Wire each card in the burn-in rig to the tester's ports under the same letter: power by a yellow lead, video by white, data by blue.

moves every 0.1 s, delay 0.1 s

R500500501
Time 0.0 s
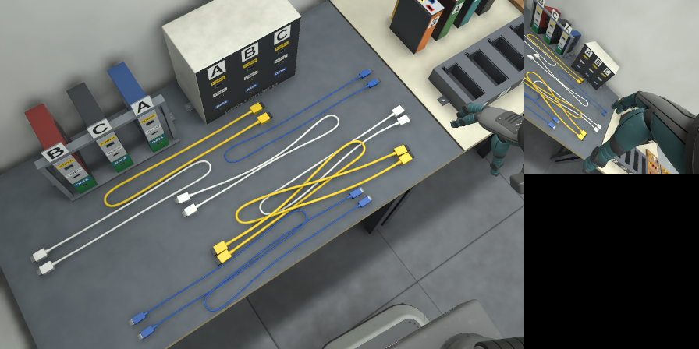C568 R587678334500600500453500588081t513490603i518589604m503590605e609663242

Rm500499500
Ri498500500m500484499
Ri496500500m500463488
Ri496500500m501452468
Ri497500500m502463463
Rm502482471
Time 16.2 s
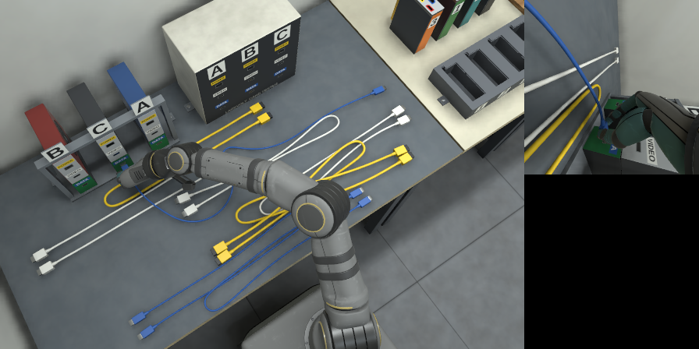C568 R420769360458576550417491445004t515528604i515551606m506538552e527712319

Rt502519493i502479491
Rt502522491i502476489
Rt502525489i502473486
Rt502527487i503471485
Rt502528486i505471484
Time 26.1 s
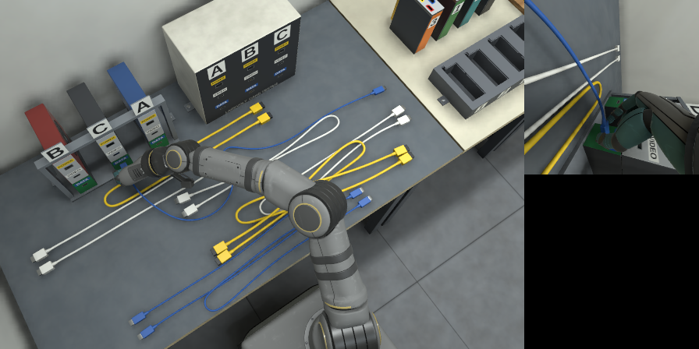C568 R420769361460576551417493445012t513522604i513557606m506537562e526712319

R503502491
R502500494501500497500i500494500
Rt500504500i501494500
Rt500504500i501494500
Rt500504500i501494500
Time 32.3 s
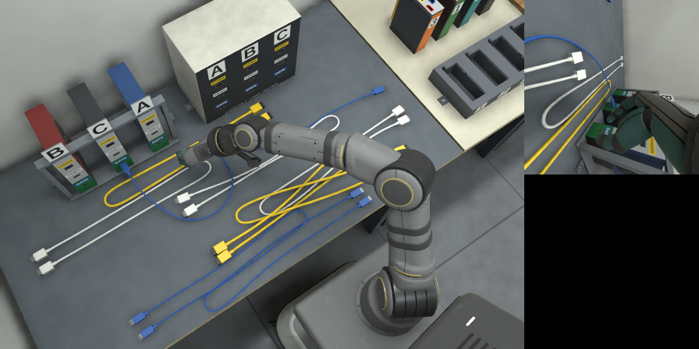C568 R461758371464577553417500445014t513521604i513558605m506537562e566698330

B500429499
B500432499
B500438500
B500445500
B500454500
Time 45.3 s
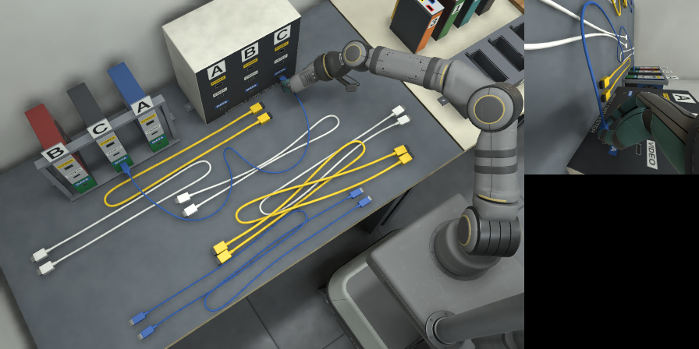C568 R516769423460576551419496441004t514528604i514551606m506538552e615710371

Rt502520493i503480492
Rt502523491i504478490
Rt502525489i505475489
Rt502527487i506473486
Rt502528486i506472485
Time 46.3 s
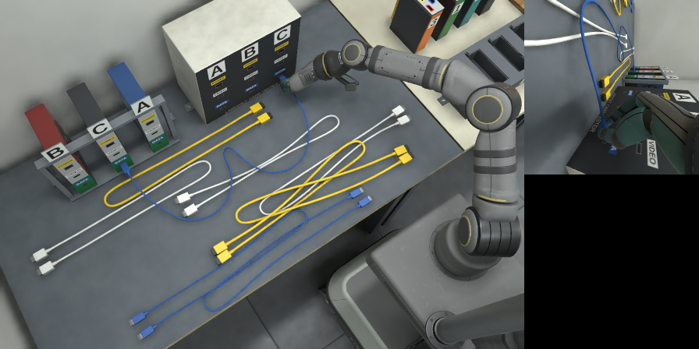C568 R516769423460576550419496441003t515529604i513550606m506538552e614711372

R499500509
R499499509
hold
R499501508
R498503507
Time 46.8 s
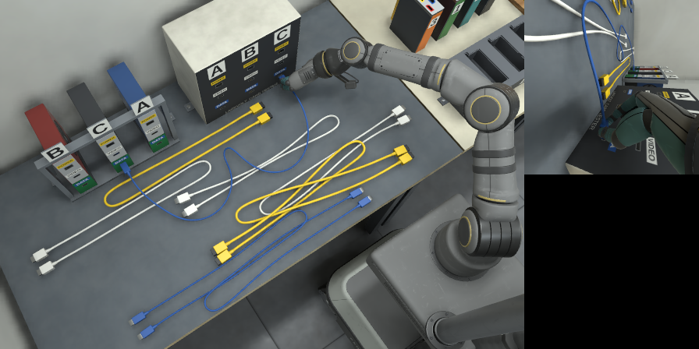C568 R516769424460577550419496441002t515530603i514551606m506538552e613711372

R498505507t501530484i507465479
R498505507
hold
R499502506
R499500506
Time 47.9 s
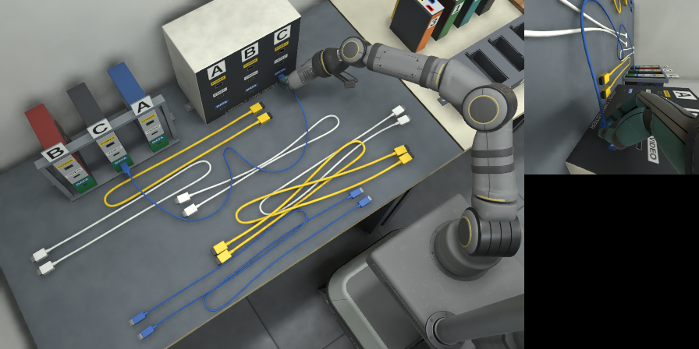C568 R515769425460577550419496441002t515530603i513551606m506538552e613712372

hold
R499502506
R500501506
R500500506
R500500505
R500499502
R500499499
R500499498
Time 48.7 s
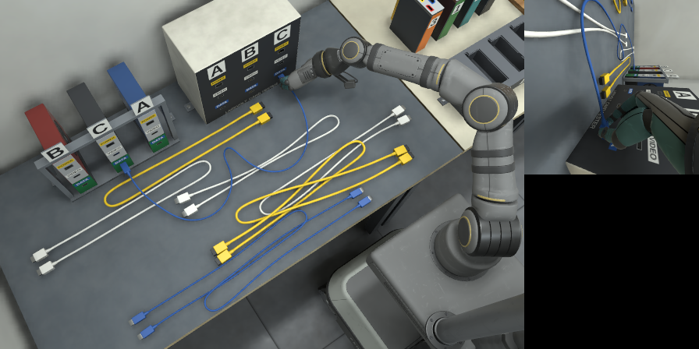C568 R516769425460577550419496441002t515530603i513551606m506538552e613712372

R500499498
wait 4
Rt500517493i503481492
Rt500501500i500500501
Rt500499500i500501500
Rt500499500i500502500
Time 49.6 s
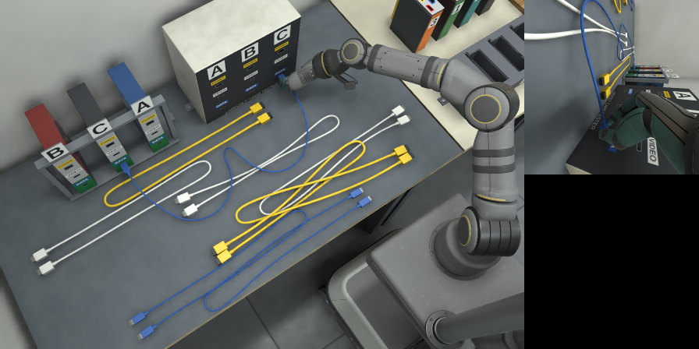C568 R516769424460576551419496441004t513528604i513551606m506538552e614711372

Rt500499499i500502499
Rt500499499i500503499
Rt500492500i500507500m500499504
Rt500491500i500506500m500499503
Rt499494501m500500505
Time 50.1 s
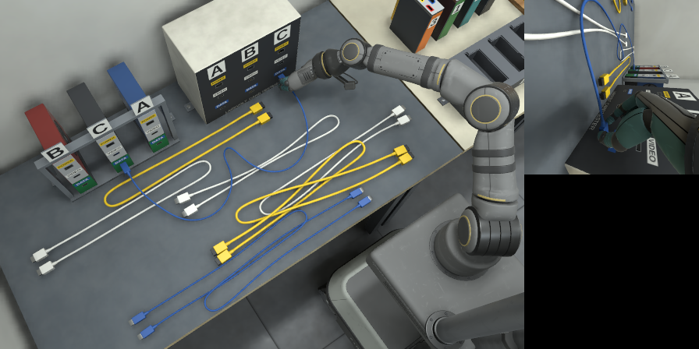C568 R515769424460576551419496441010t513524604i513556605m506538553e614711372

Rm499500505
Rm499500505
R501499500t500501500m500500504
R502497498m500499503
R504493495m500500502
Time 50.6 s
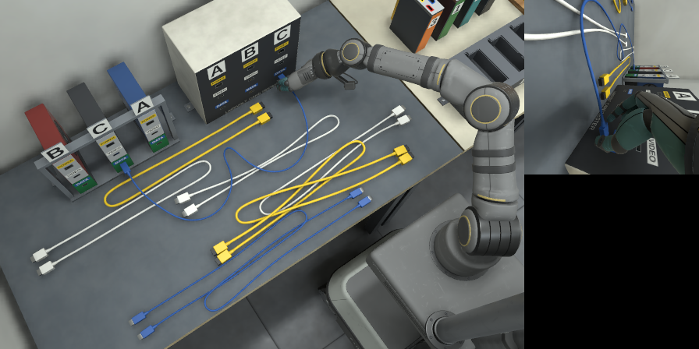C568 R515769424460576551419496441018t513518605i513560606m505537560e614711372

R507487490
R511481484m500500501
R515477478
R518476474
R517479475
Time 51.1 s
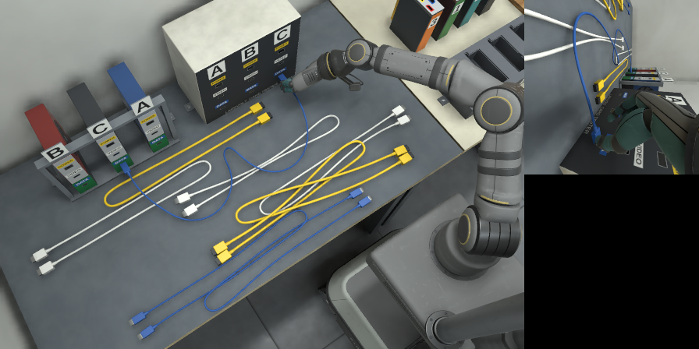C568 R519763419460576551419496442017t513519604i513560606m505536562e619704366

R514485479
R509491486
hold
R502498497
R501499499
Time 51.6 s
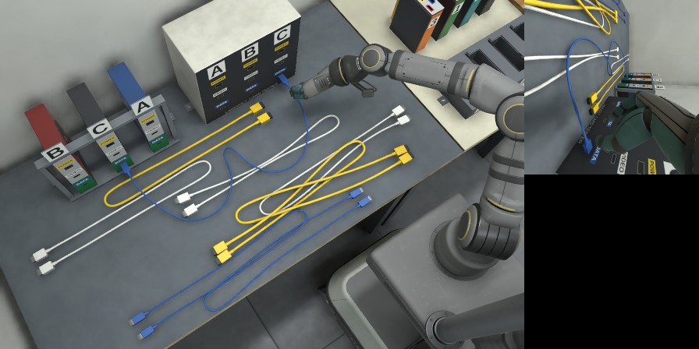C568 R524758412460576551419497442017t513519604i513560606m505536562e623699361

hold
hold
hold
B500505500
B500513500
B500523500
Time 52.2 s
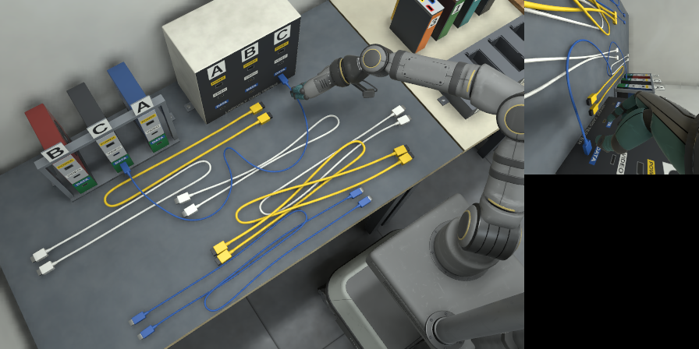C568 R523758412460576551419496441017t513519604i513560606m505536562e623699361

B499532499
B499541499
B499549499
B500556499
B499562499
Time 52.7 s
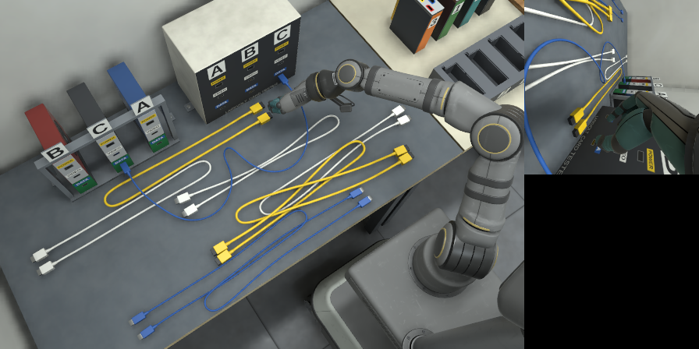C568 R508758401460576551419496442017t513519604i513560606m505536562e609699351

B499568498
B499572498
B499574498
B499575499
B499575499
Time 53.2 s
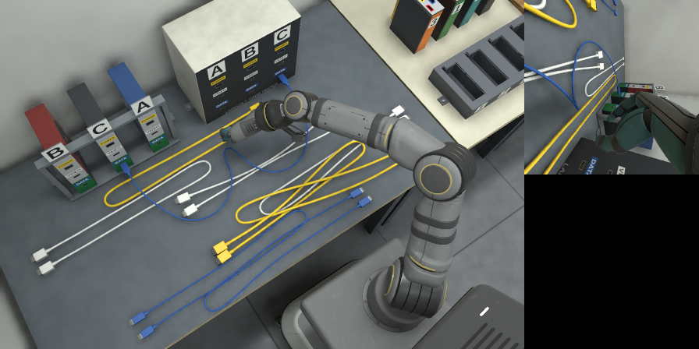C568 R479758382460576551419496442017t513519604i513560606m505536562e581699332

B499574499
B499571498
B499567498
B499562499
B499556499
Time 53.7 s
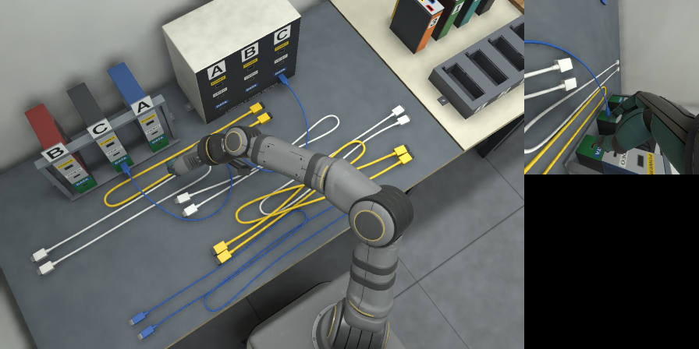C568 R450758362461576551418497443017t513519604i513560606m505536562e551699312

B500549499
B500541499
B500532500
B499523500
B500513500
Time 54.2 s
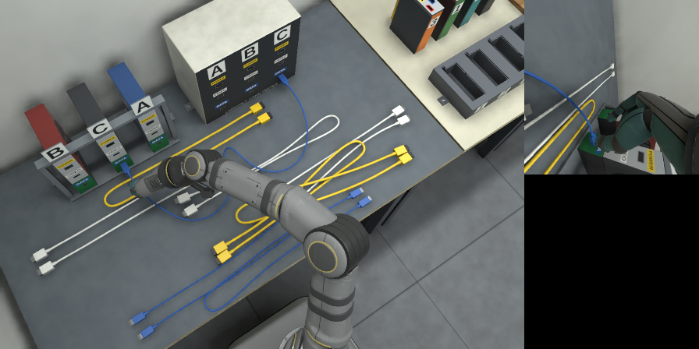C568 R432758350461576551418497443017t513519604i513560606m505536562e532699299

hold
hold
hold
hold
R501500500499502500500
R503499501497504499500
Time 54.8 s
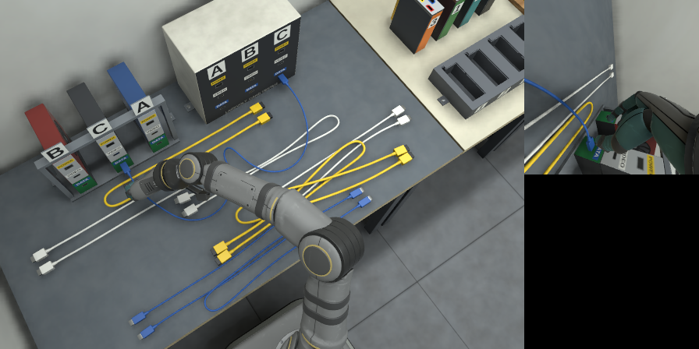C568 R431758349461576551418496443017t513519604i513560606m505536562e529699297

R505499501494508498500
R507499502491511496500
R509499502489515495500
R511499503487517494500
R513498503486519494500
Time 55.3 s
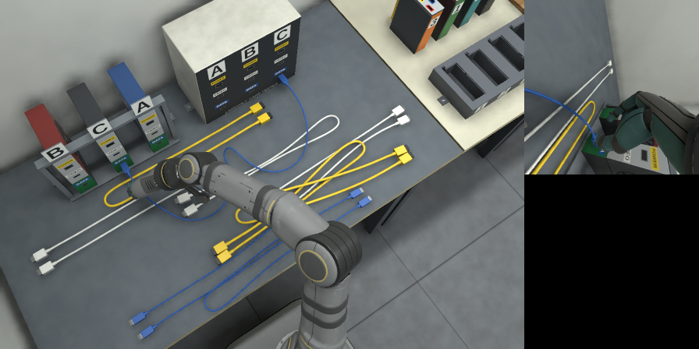C568 R433758350469582549412495452017t513519604i513560606m505536562e527697294

R513498503485519494500
R513498503485520495500
R513498503485520495500
R514499504485520496500
R514499504484520498500
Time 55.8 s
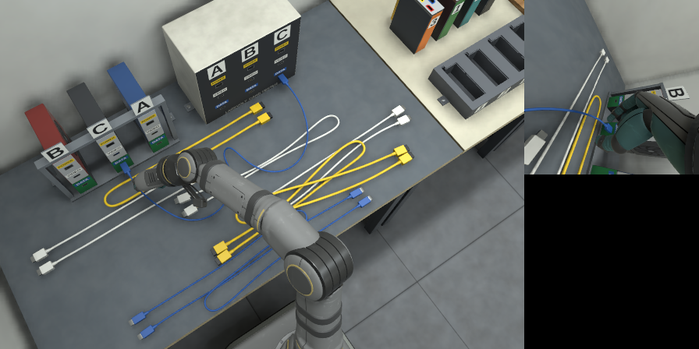C568 R438758350487592537403495478017t513519604i513560606m505536562e522693288

R514499504484520499500
R514499504484520500500
R515499504484520500500
R515500504484520501500
R515500504484519501500
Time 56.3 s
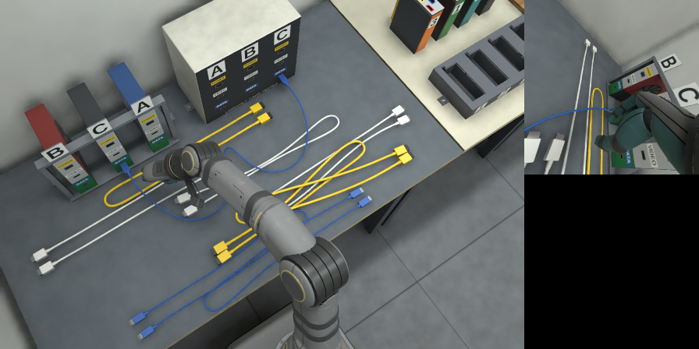C568 R444758351497598518400495507017t513519604i513560606m505536562e521692286

R515500504484519502500
R515500504484519504500
R516500504484520505500
R516500504485520506500
R516500504485520507500
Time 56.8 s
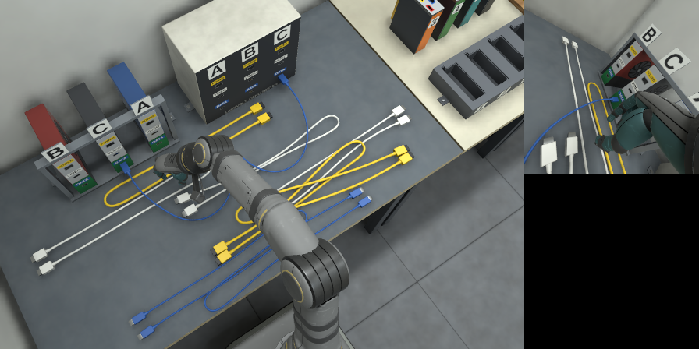C568 R450758352495600497406496534017t513519604i513560606m505536562e521692285

R516500504485520507500
R517500504485520508500
R517500503486519508500
R517500504487519509500
R517501503487519509500
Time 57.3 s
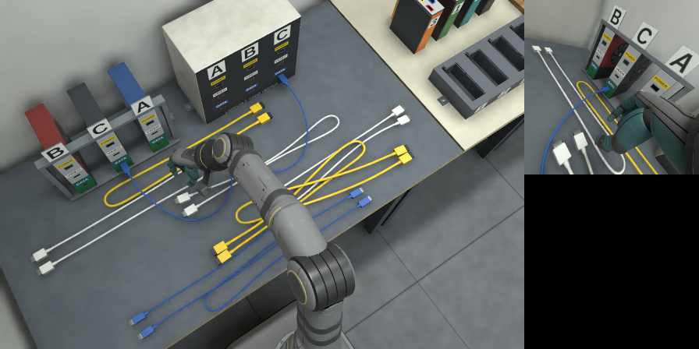C568 R456758353482596479419497559017t513519604i513560606m505536562e524691284

R517501503488520510500
R516503502488520511500
R514504502489520512500
R512508502490519513500
R511511502491519513500
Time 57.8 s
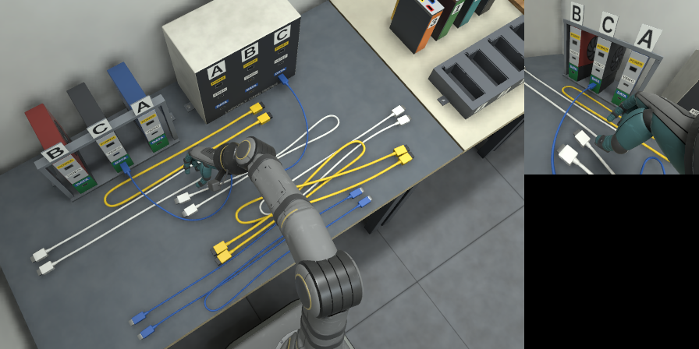C568 R462758353462588471439499579017t513519604i513560606m505536562e526689281

R509515501492516511500
R508516500494514509500
R506515500496509506500
R504512500498506504500
R502507500
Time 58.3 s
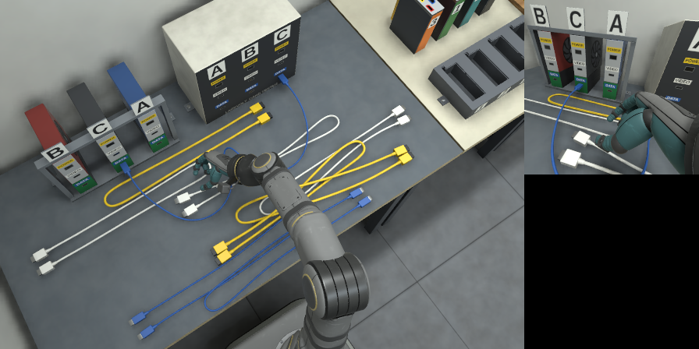C568 R465763354443578473457500590017t513519604i513560606m505536562e529689280

hold
hold
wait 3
R500502501t500505500i500494500
R500504501
R499508500i500494500
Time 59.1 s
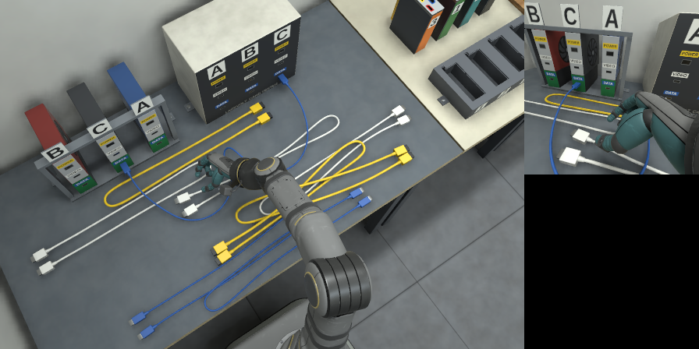C568 R465765353441577474459500591016t513519604i513559606m505536562e529689281

R499510500t500504500i500496500
R499511500t500503499i500494498
R500512500500499500500t501514496i502485495m500500498
R500512500t500501500i500499500m499500500
R499513499t500507498i501493498m500500499
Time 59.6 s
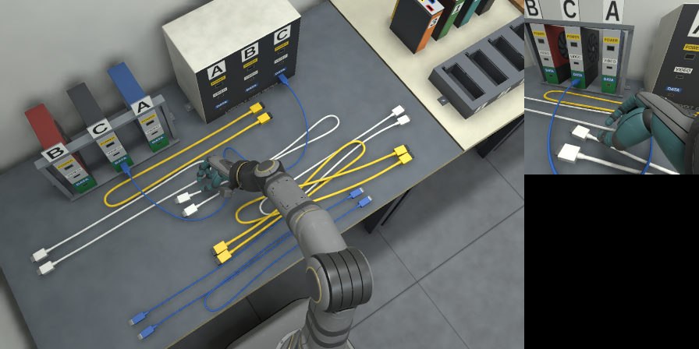C568 R465769353441577474459500591003t513527604i514548604m505536562e530691283

R497514499t499495502i499508502m500500501
R494515497
R492516496i499507502
R490516495
R492512494
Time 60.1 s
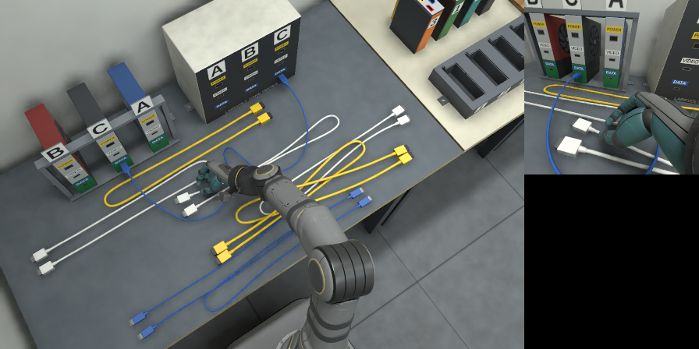C568 R464774353441577473458500591004t512527604i513551605m505537562e532693287

R496508493
R500504492
R502502492t500498500i499502500
R503501494t500496500i499503500
R502500495t500496500i500502500
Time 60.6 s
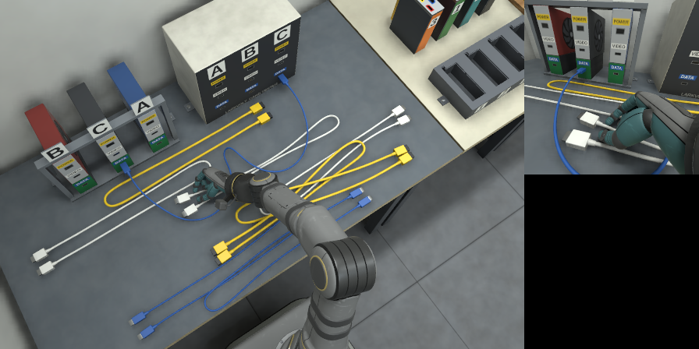C568 R462778350441577474459500591005t513527604i513552605m505537562e532693288

Rt500491500i500507500
R501500498t499491500i500507500
R501500498t500491500
R501500498t499494500i500502500
Ri500499500
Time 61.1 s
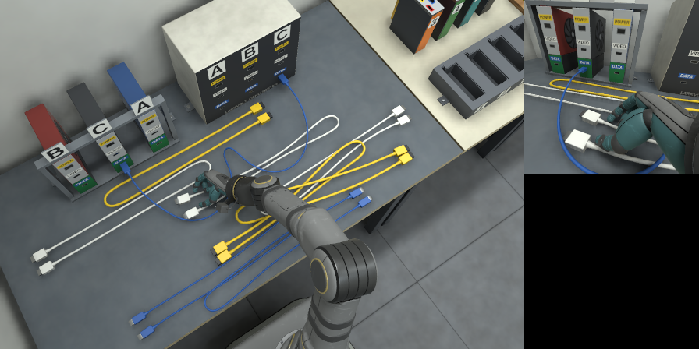C568 R463778348441577474459500591018t513518604i513560605m505537562e532693287

hold
Rt500505500i500495499
Rt501511499i501491498m500500497
Rt501512498i501491498
Rt499500500i500503500m500500501
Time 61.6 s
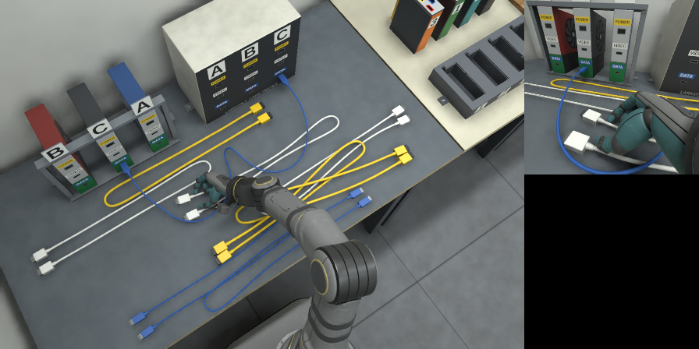C568 R463778348441577473458500591015t513519604i513557605m505536562e532692286

Rm500500502
Rt499494501i499507501
Rt500499501i500502501
R498499500t500499501i500500501
R496497500499499500500
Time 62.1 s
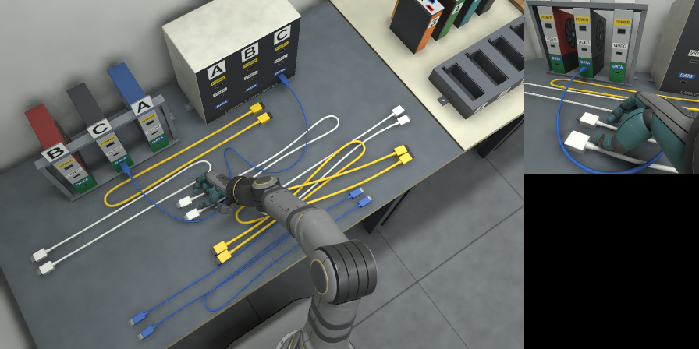C568 R463778348441577473458500591015t513520604i513559605m505536562e532692286

R492495500
R490494500
R488497499500499500500
R489502498
R490505498
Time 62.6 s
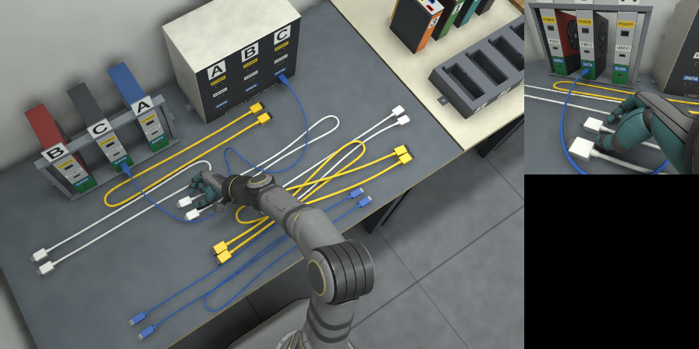C568 R460776348442576472458501591016t513520605i513559606m505536562e531692286

R493506498
hold
hold
Rt499500499
Rt499506500i499494500
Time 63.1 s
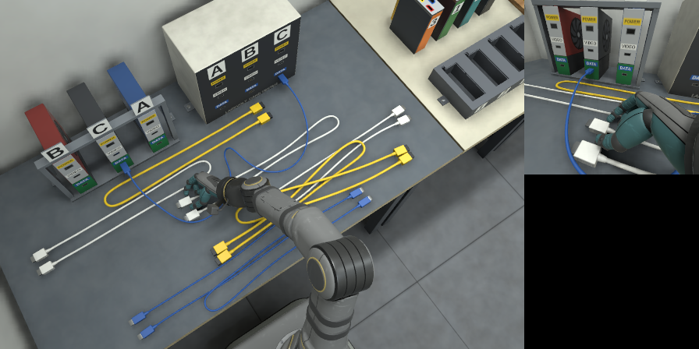C568 R457778347442576472457500590015t513520605i513559606m505536562e531693288

hold
Ri500493500
Rt500506499i501491499
Rt500502499i501495499
Rt501513496i502486496m500500499
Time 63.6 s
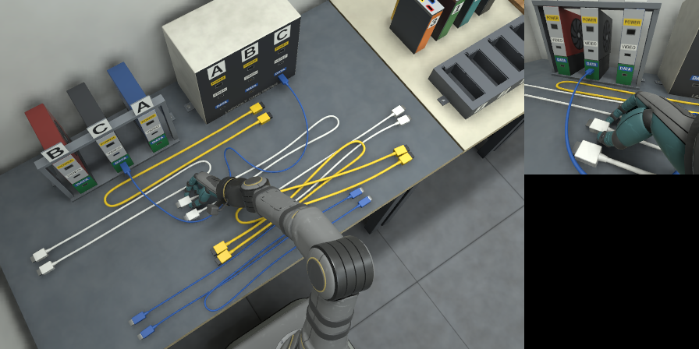C568 R457778347442576472457500590008t513525605i513554606m505536562e531693288

Rt502523491i504477490m500500497
Rt503531486i505471485
Rt503529487m500500497
Rt503529487m500500497
hold
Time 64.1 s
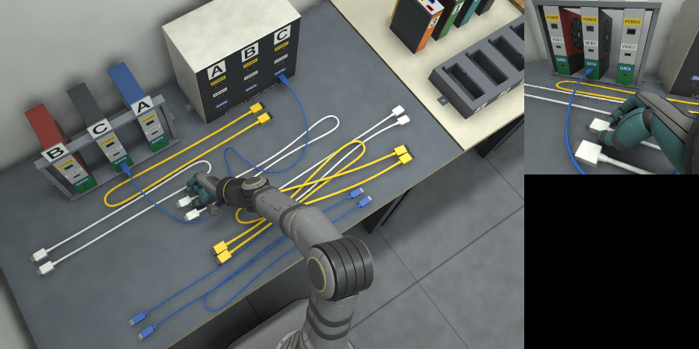C568 R457778347442576472457500590006t513526604i513552605m505537559e531693288

Ri505472486m500500497
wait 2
R500498501m500500498
R500494501
R502485502500501500500
R504475504500503500500t502523491i504478491m500501498
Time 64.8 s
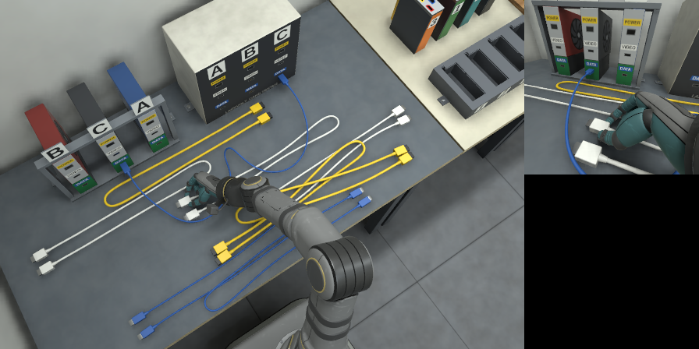C568 R457777347442576472457500590006t513526604i513552606m506537554e531693288

R507465506500507500500t501515495i502485495
R509459509500512500500t501514495i503486495
R513459513500516500500
R518464518500520500500
R524473524500522500500
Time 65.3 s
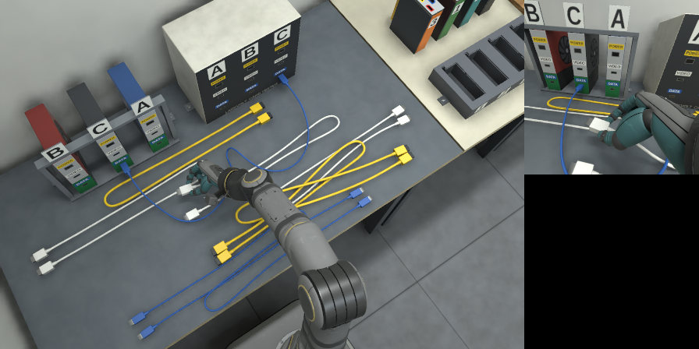C568 R460763350439577480469500595007t513526604i514553606m506538553e527688277

R529482529500523499500
R534490533501523499500
R536494536501523499500
R537497537501523500500
R536497537500523500500
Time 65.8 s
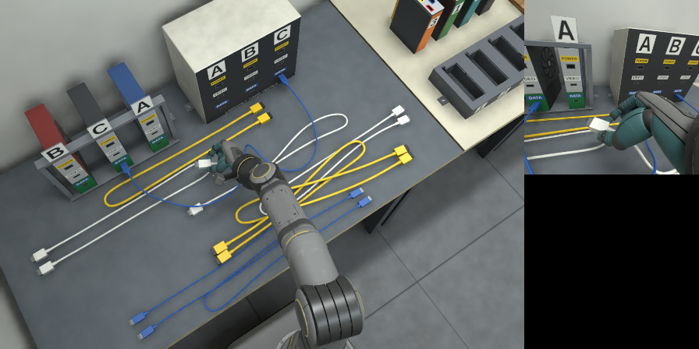C568 R472757363436577500500500600007t513526604i514553606m506538553e525686271

R536497538500523500500
R536497538500523499500
R536497538500523499500
R536498537500523499500i501485495
R536498537500523499500t502514496
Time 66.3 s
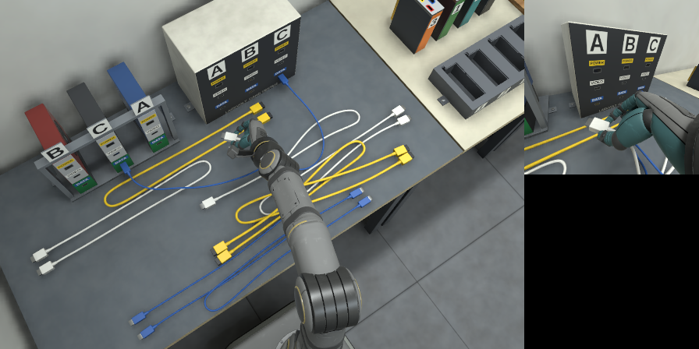C568 R487756378440578519531500595007t513526604i514553606m506538553e525687275

R536498537501523500500t502516495i502484494
R537497538501524499500t502519494i503481493
R537497538501524499500t501522492i503479491
R537496538500524499500t502524490i504476489
R536496538500524499500t502527489i504474488
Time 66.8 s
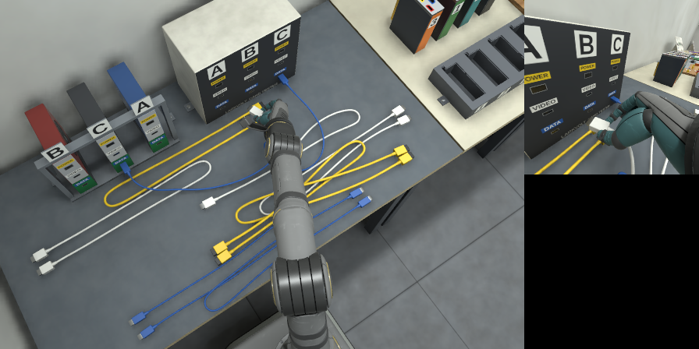C568 R501755394449578537559500581007t514526604i513553605m506538553e516690281

R536496538500523499500t503529487i506472486
R535497538501523499500t502529487
R532498538501520499500
R528500536501517499500
R519502532500512500500
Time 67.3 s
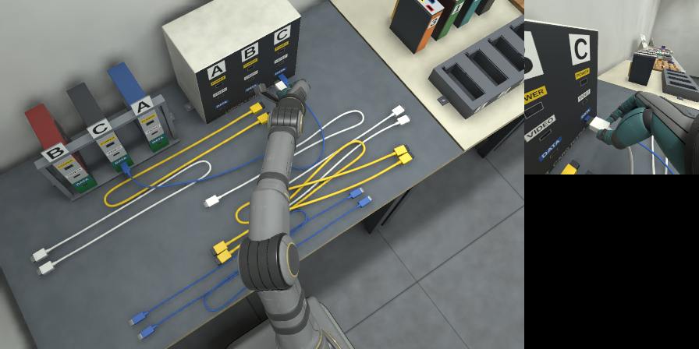C568 R515754409464578550581499559006t515527604i513552605m506538553e503700292

R512504527500508500500
R505504520
R501504513
Rt501526489i505474488
R499501503t499519493i503481493
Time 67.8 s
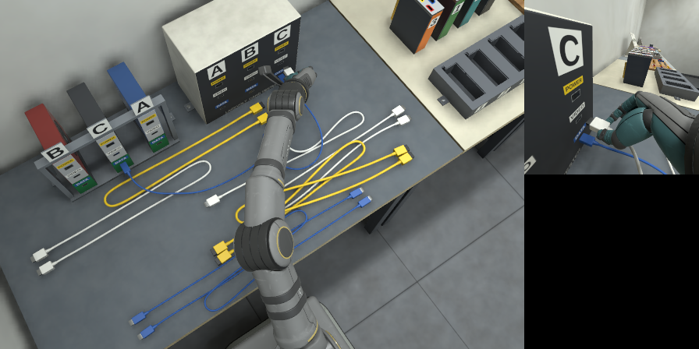C568 R519756419469578553586499552006t515527604i513552605m506538553e501709301

Rt498514495i502486495
hold
hold
Rt500514496
R499499501
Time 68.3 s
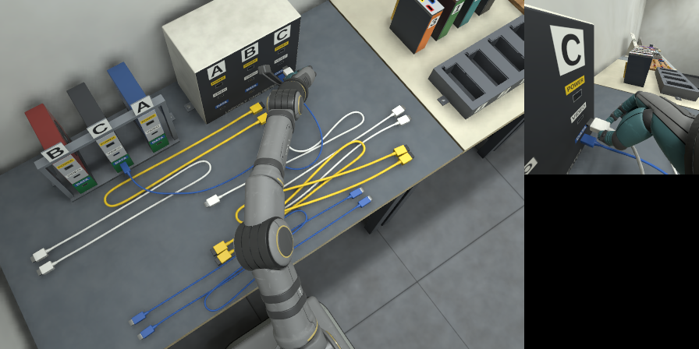C568 R519756419469578554586499552007t513526604i513553606m506538553e501710302

R498499503501499500500
R497499504501498499500
R496499506501497499500
R496499506500497499500
R496499506
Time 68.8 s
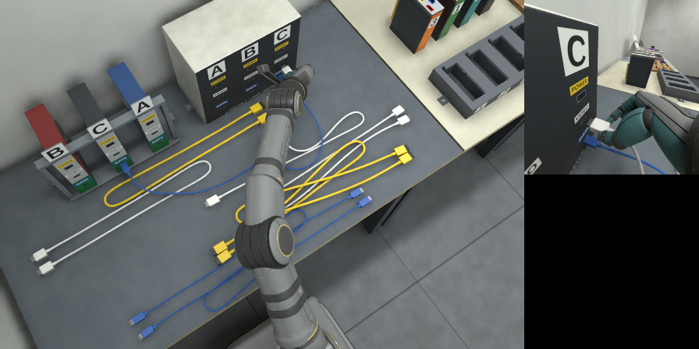C568 R518756421468578554585498553007t513526605i513553605m506538553e502711302

R497500505
R497500504
R497500504
R497500503
R497499503
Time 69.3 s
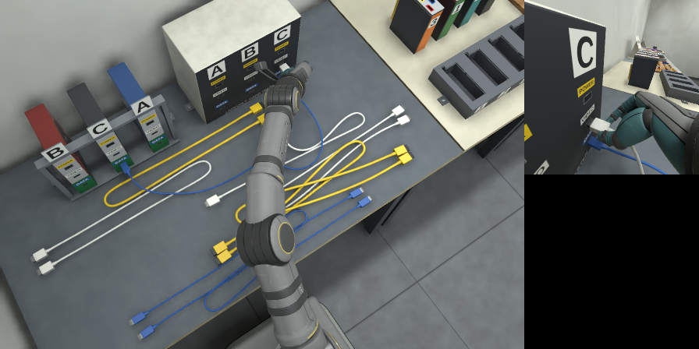C568 R517756422468578553584498554007t512526605i513553605m506538553e502712304

Rt502518494i503483494
R497500502t503520492i503480492
Rt504523491i504477491
Rt504525489i505475489
Rt505528488i506472487
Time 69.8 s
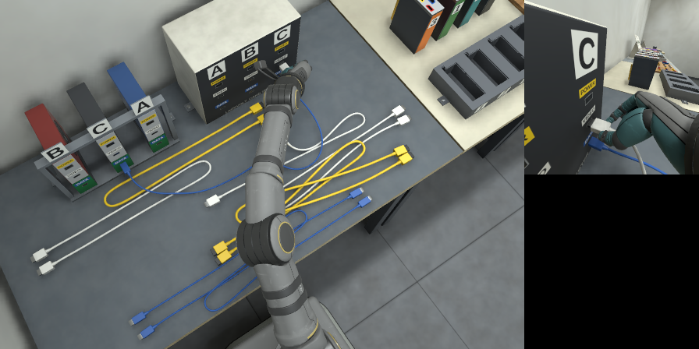C568 R516755423468578553584498554006t512527604i513553606m506538553e502713304

Rt505528487i506470485
hold
Rt506531485i507468483
R496500502t506534482i508465480
R495501502
R493501503
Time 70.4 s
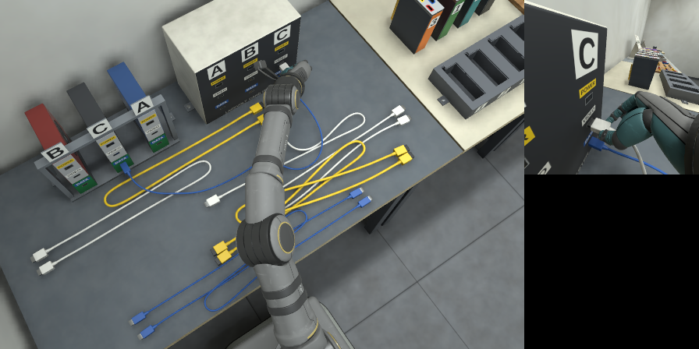C568 R516755423468578553584498554006t512527604i513553605m506538553e502713304

R492501504
R492500505
R492500505
R492500505
R493500505
